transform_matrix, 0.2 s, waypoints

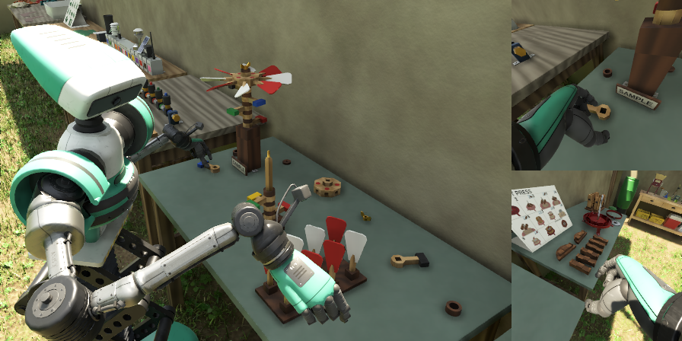R 608 -417 1044, 32 26 -91, 64 -77 0, 32, tips 15 14 124, 16 79 126, 6 43 74, -10 40 66, -21 39 60. L 235 601 803, 47 -3 -88, -4 -100 1, 37, tips 15 -11 124, 15 -82 126, 6 -44 74, -10 -40 66, -21 -39 60. Base. Camera 518 -984 1629, -5 88 -48, 100 4 -3
right matrix: 0.701 0.637 0.320 0.608 0.581 -0.771 0.262 -0.417 0.413 0.002 -0.911 1.044; gripper: 0.032; thumb: 0.015 0.014 0.124; index: 0.016 0.079 0.126; middle: 0.006 0.043 0.074; ring: -0.010 0.040 0.066; little: -0.021 0.039 0.060
left matrix: 0.883 -0.035 0.467 0.235 -0.025 -0.999 -0.029 0.601 0.468 0.014 -0.884 0.803; gripper: 0.037; thumb: 0.015 -0.011 0.124; index: 0.015 -0.082 0.126; middle: 0.006 -0.044 0.074; ring: -0.010 -0.040 0.066; little: -0.021 -0.039 0.060
base: 0.000 0.000 0.000

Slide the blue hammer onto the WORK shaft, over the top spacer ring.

right index: 0.016 0.080 0.126; middle: 0.006 0.044 0.073
left matrix: 0.882 0.101 0.460 0.239 0.092 -0.995 0.042 0.617 0.462 0.005 -0.887 0.804; thumb: 0.015 -0.012 0.124; index: 0.015 -0.083 0.125; ring: -0.010 -0.039 0.065; little: -0.021 -0.039 0.059
